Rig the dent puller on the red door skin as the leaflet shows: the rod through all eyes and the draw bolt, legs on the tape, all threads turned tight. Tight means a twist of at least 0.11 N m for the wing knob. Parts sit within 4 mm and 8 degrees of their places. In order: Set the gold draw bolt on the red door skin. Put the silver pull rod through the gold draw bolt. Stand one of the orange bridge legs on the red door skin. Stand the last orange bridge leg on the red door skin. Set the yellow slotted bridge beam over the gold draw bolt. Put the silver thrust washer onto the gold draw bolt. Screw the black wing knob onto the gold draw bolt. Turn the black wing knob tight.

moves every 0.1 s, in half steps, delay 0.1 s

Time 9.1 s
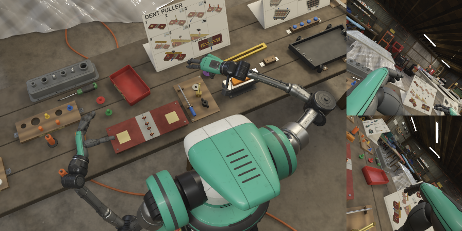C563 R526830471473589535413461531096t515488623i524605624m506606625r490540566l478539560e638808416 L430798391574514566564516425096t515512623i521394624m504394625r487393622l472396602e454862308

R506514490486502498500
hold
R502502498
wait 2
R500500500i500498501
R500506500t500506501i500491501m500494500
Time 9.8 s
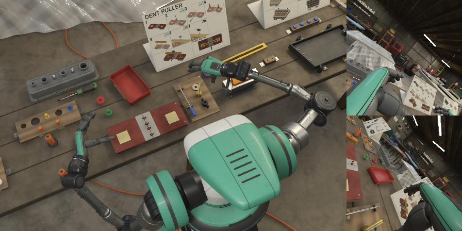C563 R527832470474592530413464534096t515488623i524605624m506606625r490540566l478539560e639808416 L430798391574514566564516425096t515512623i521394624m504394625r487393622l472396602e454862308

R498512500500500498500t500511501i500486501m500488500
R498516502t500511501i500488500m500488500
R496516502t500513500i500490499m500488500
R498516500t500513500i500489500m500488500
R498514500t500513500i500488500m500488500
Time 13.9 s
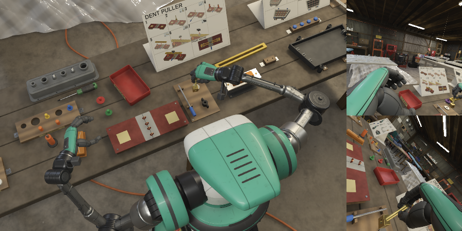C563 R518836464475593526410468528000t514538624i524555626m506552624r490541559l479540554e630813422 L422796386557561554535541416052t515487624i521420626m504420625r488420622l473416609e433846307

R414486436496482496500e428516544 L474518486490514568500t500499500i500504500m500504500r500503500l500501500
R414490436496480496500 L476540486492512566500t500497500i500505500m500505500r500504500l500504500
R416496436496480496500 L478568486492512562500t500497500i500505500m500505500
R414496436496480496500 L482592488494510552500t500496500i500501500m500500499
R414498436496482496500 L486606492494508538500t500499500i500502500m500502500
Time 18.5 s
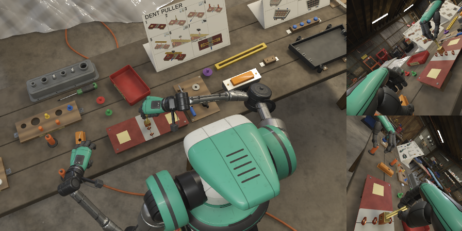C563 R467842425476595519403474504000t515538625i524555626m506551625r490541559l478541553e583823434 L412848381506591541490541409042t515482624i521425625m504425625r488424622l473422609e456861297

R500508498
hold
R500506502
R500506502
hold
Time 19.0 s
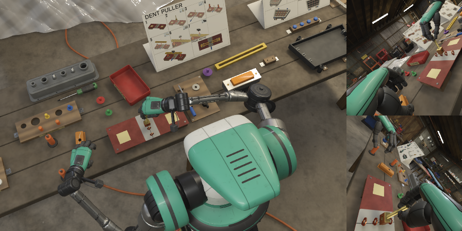C563 R467842424475595519403474503000t515538625i524555626m506551624r490541559l478541553e583823434 L412848381506591541490541409042t515482624i521425625m504425625r488424622l473422609e456861297

hold
R500498502498500498500
R500492502496500496500
R500494504494500496500
R502496502492500496500
R502498502
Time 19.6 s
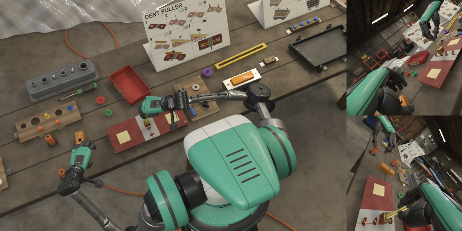C563 R467842425478596515403477504000t515538625i524555626m506551625r490541559l478541553e582822434 L412848381506591541490541409042t515482624i521425625m504425625r488424622l473422609e456861297

hold
hold
R500498500500502500500
hold
R502502500500502500500
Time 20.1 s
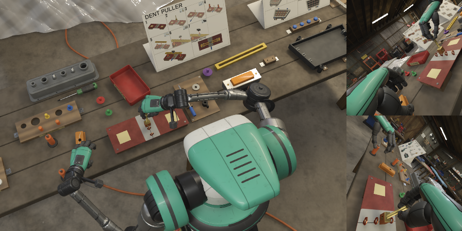C563 R467842425478597514403477505000t515538625i524555626m506551625r490541559l478541553e582822434 L412848381506591541490541409042t515482624i521425625m504425625r488424622l473422609e456861297

R502508500t502507498m500501500
hold
hold
hold
R500510498500502500500
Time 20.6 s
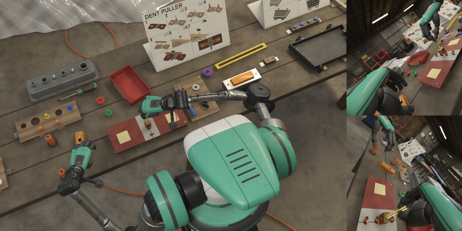C563 R467843425478597514403477506000t515538625i524555626m506552625r490541559l478541553e582823434 L412848381506591541490541409042t515482624i521425625m504425625r488424622l473422609e456861297

R500520498
R500524498500502500500
R500520500
R500512500
hold
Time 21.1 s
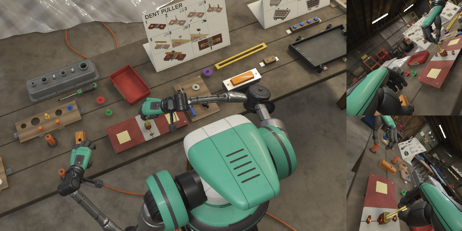C563 R467848425479597515403477507000t515538625i524555626m506552625r490541559l478541553e582825433 L412848381506591541490541409042t515482624i521425625m504425625r488424622l473422609e456861297

hold
R502500500t502505498i499495498
Rt501502500i500498500
R500500500t500499500i500501500
Rt500498500i500501500m500502500
Rt500498500i499502500m500503500
Rt500497500i499502500m500504500
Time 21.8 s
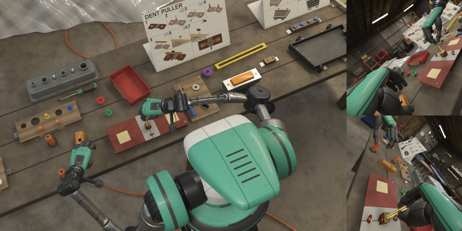C563 R467848425479597515403477507003t515537625i524557626m506553624r490541559l478541553e583825433 L412848381506591541490541409042t515482624i521425625m504425625r488424622l473422609e456861297

Rt500495500i500506499m500507500r500500501l500500501
Rt500490500i500511499m500512501r500500502l500499503
Ri500509500l500499504
Ri500505500r500500502l500499504
Rr500500502l501499503
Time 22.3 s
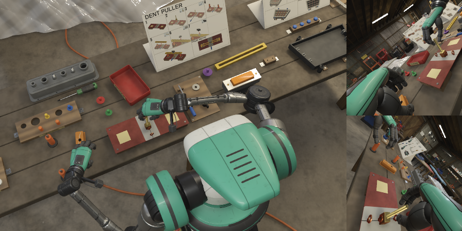C563 R467848425479597515403477507024t515527625i523567626m506566625r490541560l478540556e583825433 L412848381506591541490541409042t515482624i521425625m504425625r488424622l473422609e456861297

Rl501499502
R502496500t500499500i500501500m500502500r500500502
R504478502t500498500i500502500r500500502l500500501e504482506
R514458506498496500500m500502500
R542448520496488502500r499500502
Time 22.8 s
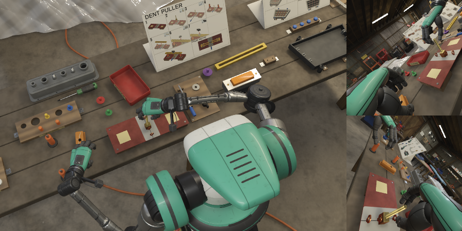C563 R468844425478597514403477506029t514525625i524569625m506569626r490541564l479539559e583822434 L412847381506591541490541409042t515482624i521425625m504425625r488424622l473422609e456860297

R574454534492478504500
R598466546492472506500
R608480551490468506500r500499501
R610492551490466506500
R608500551488466506500
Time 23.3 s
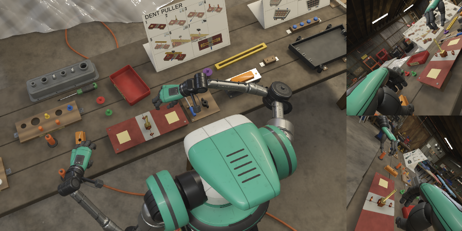C563 R490837435472596503405473486030t514525625i524569625m506569626r490540566l478539559e607819432 L412847381506591541490541409042t515482624i521425625m504425625r488424622l473422609e456860297

R606516548488466506500
R602532548490468506500
R592556544492472506500
R576576538492476504500
R552594524494484502500
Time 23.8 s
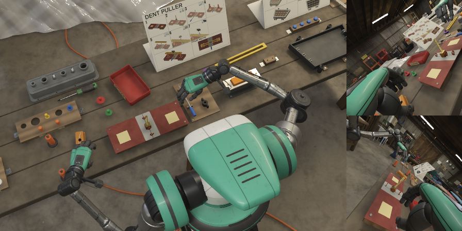C563 R515849447468594487413466464030t514524625i524569625m506569626r490540566l478539559e622823425 L412847381506591541490541409042t515482624i521425625m504425625r488424622l473422609e456860297

R528598512496490500500e506526486
R512584504e500520490
R504560502e498516494
R500530500e498508496
R500514498500500500500
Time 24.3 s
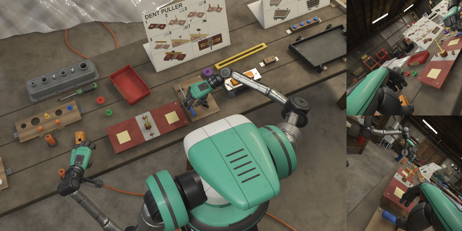C563 R517865448469594485414466462030t514524625i524569625m506569626r490540566l478539559e622828422 L412848381506591541490541409042t515482624i521425625m504425625r488424622l473422609e456861297

hold
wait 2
R500518500502500500500
R500534500502502498500
R500542500502502498500
R500534502
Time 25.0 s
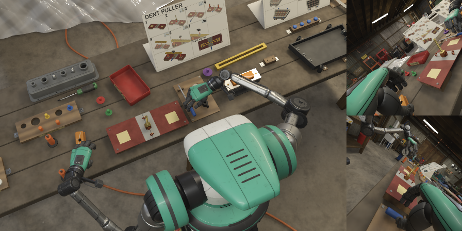C563 R517869448469594486414466462030t514524625i524569625m506569626r490540566l478539559e622830421 L412848381506591541490541409042t515482624i521425625m504425625r488424622l472422609e456861297

R500522500
hold
hold
Rt501503500i500497500m500497500
Rt501505500i500495500m500495500
Rt501505500m500495500
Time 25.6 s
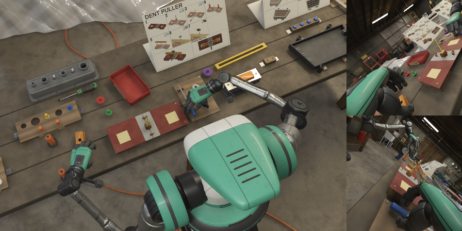C563 R517873448470594487414467462027t515526624i524568625m506568626r490540566l478539559e621831421 L412848381506591541490541409042t515482624i521425625m504425625r488424622l473422609e456861297

Rt500505500i500495500m500494500
Rt500504500i500495500m500494500
Rt500504500i500495500m500494500
Rt500505500i500495500m500494500
R500500500t500500499i500495500m500499500
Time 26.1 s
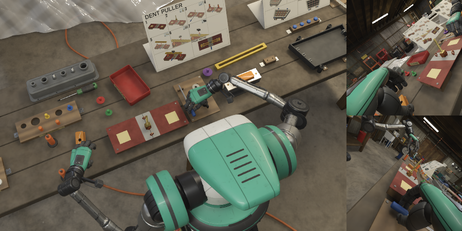C563 R517873448470594487414467462014t515532625i524561626m506560626r490540566l478539559e621831421 L412848381506591541490541409042t515482624i521425625m504425625r488424622l473422609e456861297

Rt500507498i500497499m500496498
Rt502518494i499493497m500492495r500500498l501500498
Rt503528489i498490495m499487493r500500497
Rt503529488i497488495m499487493l501500497
R500498500m499486493r500500497
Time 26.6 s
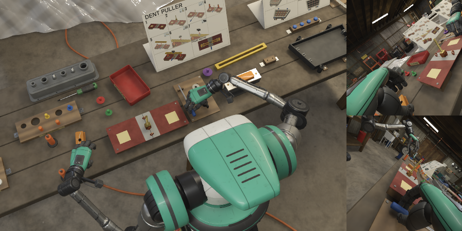C563 R517873448470594487414467462010t515533624i524559625m506558625r490540564l479539558e621831421 L412848381506591541490541409042t515482624i521425625m504425625r488424622l473422609e456861297

R500486500i498487495r500500497l501500497
R500472500
R498458496r500500497l500501498
R496450486l500500498
R484454458
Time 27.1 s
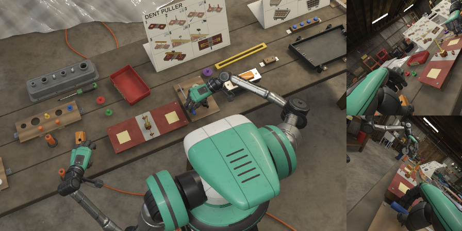C563 R517866447470594487414467462010t515534624i524558625m506558625r490540559l479540554e622829421 L412848381506591541490541409042t515482624i521425625m504425625r488424622l473422609e456861297

R470468426502500502500r500501498l500501498
R460482404e508494498
R460488398
R460492398502498500500r500501499l500501499
R460496398
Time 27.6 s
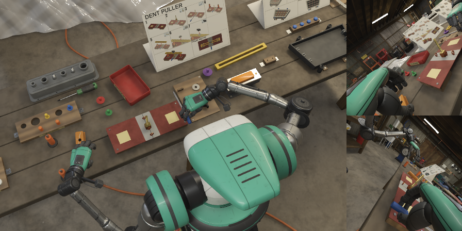C563 R509861428469594488414467462010t515534624i524558625m506558625r490541557l478541552e623828421 L412848381506591541490541409042t515482624i521425625m504425625r488424622l473422609e456861297

R460496400502500502500
R460498400r500501499
R460498398
R460500400502500502500
R460502400
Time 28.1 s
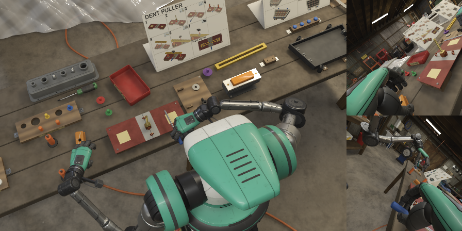C563 R498861400468594489414467461010t515534624i524558625m506558625r490542556l478541551e616833422 L412848381506591541490541409042t515482624i521425625m504425625r488424622l473422609e456861297

R460506400
R462510404
R466514414502500500500
R476522440
R486526466
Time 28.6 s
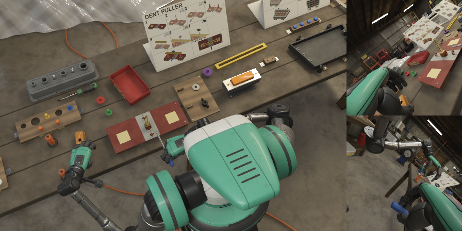C563 R490864379468594490414467460010t515534624i524558625m506558625r490542556l478541551e603844420 L412848381506591540490541409042t515482624i521425625m504425625r488424622l473422609e456861297

R494518488
R500506496
R502500500
hold
hold
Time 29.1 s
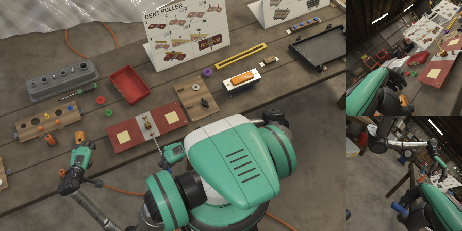C563 R489867376468594490414467460010t515534624i524558625m506558625r490542556l478541551e603845419 L412848381506591541490541409042t515482624i521425625m504425625r488424622l473422609e456861297

R496500508
R492500514
R490500518
R492500516
R494498514t504528488i497487495m499487494r499501499l500501500
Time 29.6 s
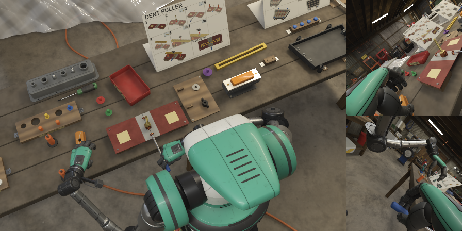C563 R487867379468594490414467460010t515534624i524558625m506558625r490542556l478541551e602844420 L412848381506591541490541409042t515482624i521425625m504425625r488424622l473422609e456861297

R496498512
hold
hold
hold
R494498510
R490498520
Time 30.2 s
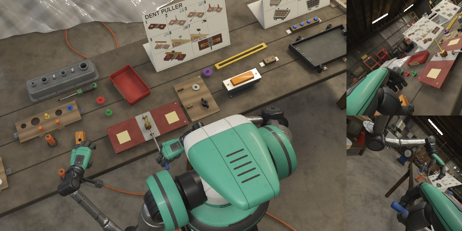C563 R486867381468594490414467460010t515534624i524559625m506559625r489543556l478542551e601844420 L412848381506591541490541409042t515482624i521425625m504425625r488424622l473422609e456861297

R488498526500498502500
R488498526
R490498524
R490498524
R490498524
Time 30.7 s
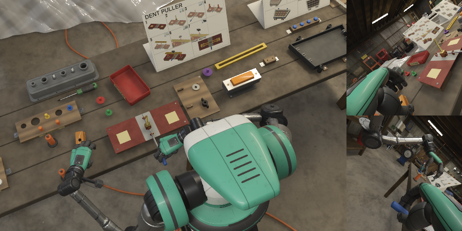C563 R483867387467594490415466460010t516534624i524559625m506558625r489543556l478542551e600842422 L412848381506591541490541409042t515482624i521425625m504425625r488424622l473422609e456861297

R488498526
R488498528
R486500530
R486500532
R486500534
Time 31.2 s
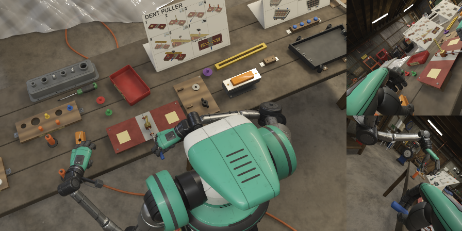C563 R480867394467594490415466460010t516534624i524559625m506558625r489543556l478542551e598841424 L412848381506591541490541409042t515482624i521425625m504425625r488424622l473422609e456861297

R486498534e488488510
R486498534
R484498534
R486500534
R486498532
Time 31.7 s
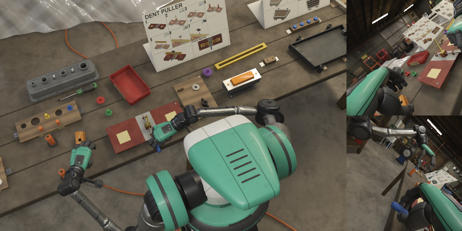C563 R476867402467594490415466460010t516534624i524559625m506558625r489543556l478542551e595839426 L412848381506591541490541409042t515482624i521425625m504425625r488424622l473422609e456861297

R488498528
R492498516
hold
hold
Rt502527489
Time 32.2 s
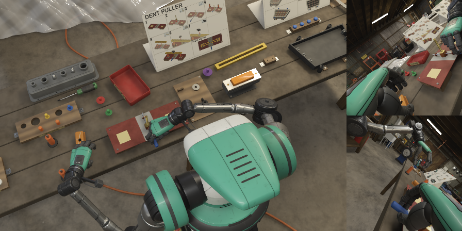C563 R474867407467594490415466460010t516534624i524559625m506558625r489543556l478542551e593838426 L412848381506591541490541409042t515482624i521425625m504425625r488424622l473422609e456861297

hold
R500500502t501514496i499493498m500493497
Rt501500500i500500501m500499500
Rt500499500i500501500m500501500
Rt500499500i500502500m500502500
Rt500499499i500502499m500502499
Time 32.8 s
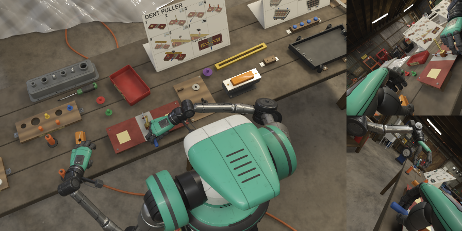C563 R474867407467594490415466460014t516531625i524560625m506560626r489543556l478542551e593838426 L412848381506591541490541409042t515482624i521425625m504425625r488424622l473422609e456861297

Rt500498500i500503500m500503500
Rt500492500i500508500m500509500r500498504l501498502
Ri500508500m500509500r500499504l500499502
Rr500498507l500499504
Rt500498500i500503500l500499503
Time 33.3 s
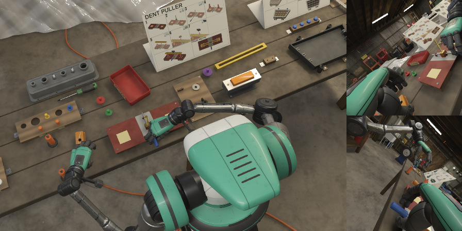C563 R474867407467594490415466460031t515523625i524569625m506570625r490541561l478541554e593838426 L412848381506591541490541409042t515482624i521425625m504425625r488424622l473422609e456861297

Rr500500504l501497504
Rr500500502l501498503
R500486500r500500502l501499504 L496496498500496500500
R500466500l501500502 L486488494498492502500
R504436502r500500502 L472484490496484504500
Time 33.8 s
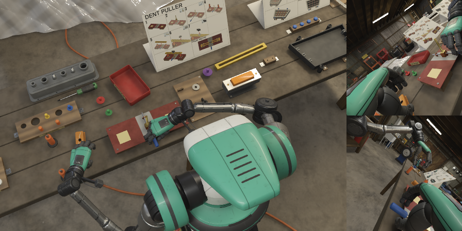C563 R474864407467594490415466460032t515523625i524570625m506570625r490541565l479538559e593837427 L411847381504591540492541409042t515482624i521425625m504425625r488424622l473422609e456860297

R510410506500504500500l500501501 L458486484496476508500
R522398520500508500500 L448490480494468508500
R538400536500516500500 L442494478494466510500
R558416550502522500500e558454512 L440496478494464510500
R570432560502528500500e578456504 L440500478494464510500
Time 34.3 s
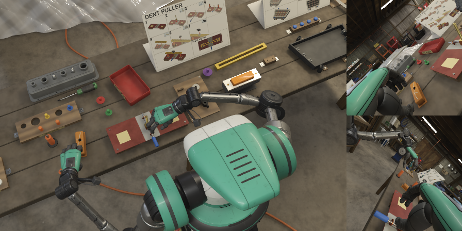C563 R481842413466594494411466468032t515523625i524570625m506570625r490541566l478539560e599828431 L397845376488593535513536408042t515482624i521424625m504425625r488424622l472422609e455859295

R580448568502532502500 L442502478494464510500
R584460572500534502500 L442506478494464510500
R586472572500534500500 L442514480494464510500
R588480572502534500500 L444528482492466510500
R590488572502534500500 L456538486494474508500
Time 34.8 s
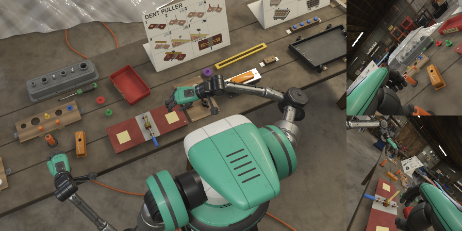C563 R502832432464593505407465494032t515523625i524570625m506570625r490541566l478539560e622819426 L382848370472593523538533413042t515482624i521424625m504425625r488424622l472422609e455859295

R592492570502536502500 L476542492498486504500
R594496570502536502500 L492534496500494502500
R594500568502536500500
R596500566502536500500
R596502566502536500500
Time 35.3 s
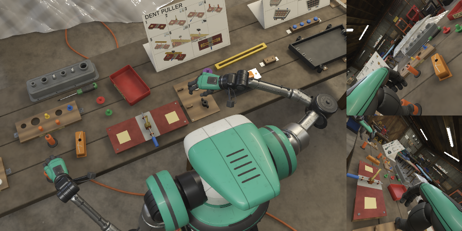C563 R526831450466593517410463523032t515523625i524570625m506570625r490541566l478539560e643807411 L379854368469593520543533416042t515482624i521424625m504425625r488424622l472422609e458861294

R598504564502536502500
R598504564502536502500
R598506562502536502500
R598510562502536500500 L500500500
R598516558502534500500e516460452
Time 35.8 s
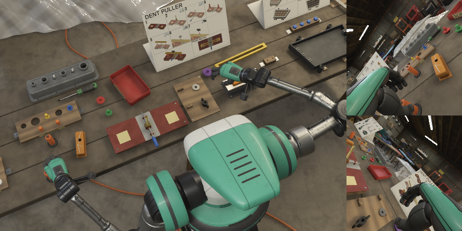C563 R550832466472592528422461548032t515523625i524570625m506570625r490541566l478539560e653790395 L379854369469593520543533416042t515482624i521424625m504425625r488424622l472422609e458861294

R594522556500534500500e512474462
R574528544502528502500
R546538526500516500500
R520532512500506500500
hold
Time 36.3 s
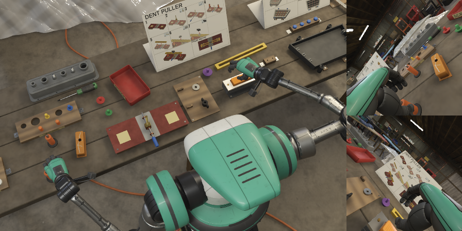C563 R566840476477591533432460562032t515523625i524570625m506570625r490541566l478539560e655786390 L379854369469593520543533416042t515482624i521424625m504425625r488424622l472422609e459860294

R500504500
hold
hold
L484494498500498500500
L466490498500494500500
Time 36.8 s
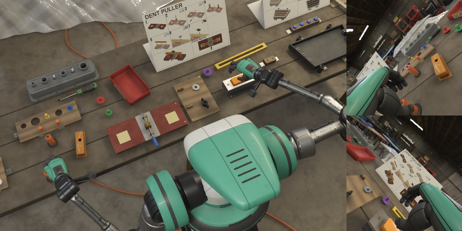C563 R566840476477591533433460562032t515523625i524570625m506570625r490541566l478539560e655786390 L378854368469593520543533416042t515482624i521424625m504425625r488424622l472422609e458860295

L444492496502490500500
L432498496502488500500
L440504496502488502500
L458508496502490502500
L480506498
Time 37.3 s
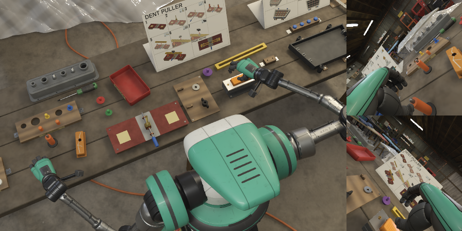C563 R566840476477591533433460562032t515523625i524570625m506570625r490541566l478539560e655786390 L365854367467593519550534420042t515482624i521424625m504425625r488424622l472422609e451858298

hold
L500500500
hold
hold
L500516500
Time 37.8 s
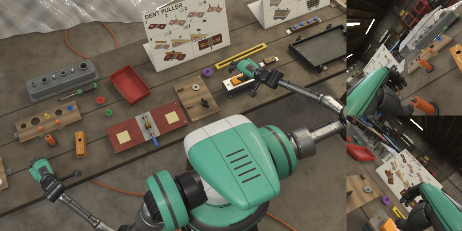C563 R566840476477591533433460562032t515523625i524570625m506570625r490541566l478539560e655786390 L364854367467592519551534421042t515482624i521424625m504425625r488424622l472422609e451858298

L500534500
L500548500
L500550500
L500546500
L500536500
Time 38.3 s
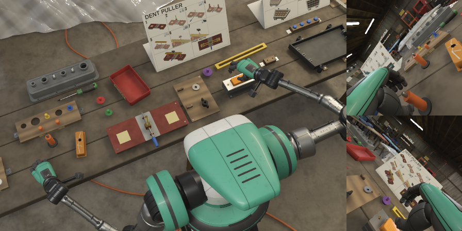C563 R566840476477591533433460562032t515523625i524570625m506570625r490541566l478539560e655786390 L364865367467592519551534421042t515482624i521424625m504425625r488424622l472422609e456860298

L500520500
hold
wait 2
Lt500495500i500505500m500505500r500505500l500505500
hold
Lt500495500i500505500r500505500l500505500
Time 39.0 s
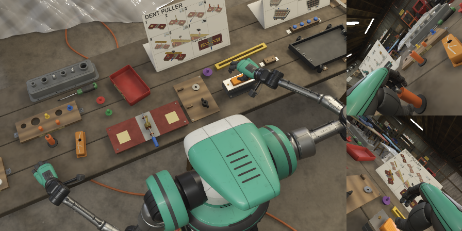C563 R566840476477591533433460562032t515523625i524570625m506570625r490541566l478539560e655786390 L364867367467592519551534421038t515480624i521427625m504427625r488427622l472425609e457861298

Lt500496500i500505500m500505500r500505500l500505500
Lt500496500i500505500m500505500r500505500l500505500
Lt500496500i500505500r500505500l500505500
Lt500496500i500505500m500505500r500505500l500505500
Lt500501500i500505500m500505500r500505500l500505500
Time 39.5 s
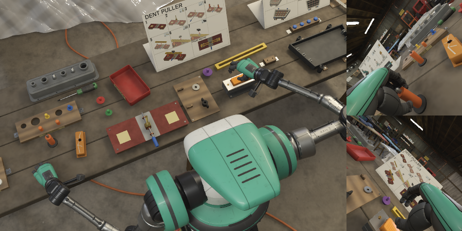C563 R566840476477591533433460562032t515523625i524570625m506570625r490541566l478539560e655786390 L364867367467592519551534421025t515474625i521434625m504434625r488434622l472432609e457861298

Li500501500m500505500r500505500l500505500
Lt500493498i500503499m500500499
Lt501484496i500505498m500500499l500502500
Lt501482496i500506498m500501499
L500492500t501485496i500507498m500503499
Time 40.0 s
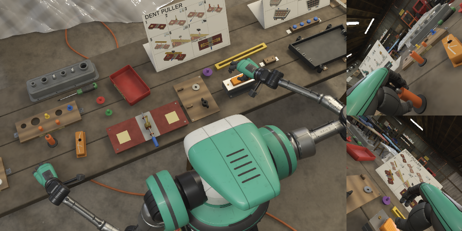C563 R566840476477591533433460562032t515523625i524570625m506570625r490541566l478539560e655786390 L364867367467592519551534421022t515472624i521436625m504435625r488440622l472438609e457861298

L500476500t501490498m500504499r500501500l500501500
L500452500i499508498
L500428498e470488506
L500406498t501489497i499507498e458482508
L502390500t501488497
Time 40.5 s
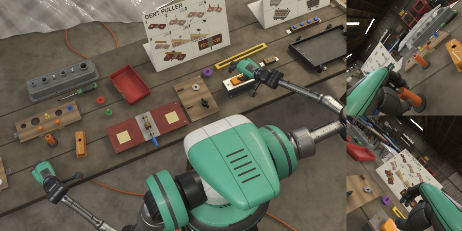C563 R566840476477591533433460562032t515523625i524570625m506570625r490541566l478539560e655786390 L364857367466592519551534421021t515472624i521436625m504436625r488441622l472439609e451858299

L508384504500502500500t501486496i500508498
L520386514500506498500t502484495m500504498
L538400528498512498500i499509497
L560418542498518500500t502483495i499511497m501506498r500501500l500501500
L576438554500524500500
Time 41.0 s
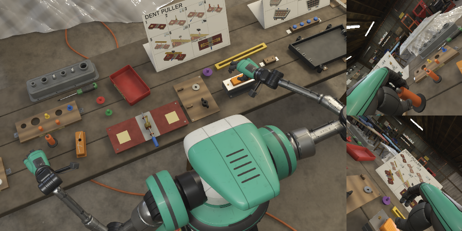C563 R566840476477591533433460562032t515523625i524570625m506570625r490541566l478539560e655786390 L369830371468593520546534418020t515471624i521436625m504435625r488441622l472439609e438849300

L586452560500526498500
L590464562500528498500
L592474564498530498500
L594480564498530498500
L596484562500530498500
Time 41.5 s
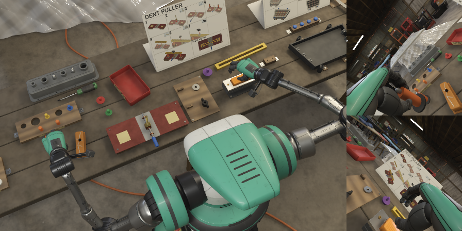C563 R566840476477591533433460562032t515523625i524570625m506570625r490541566l478539560e655786390 L391820387474593526526532409020t516471624i521436626m504436625r488442622l472440609e432845304

L598488562500530498500
L598490560500530498500
L598492558500530498500
L600494558500530498500
L602498556500530498500e488490538
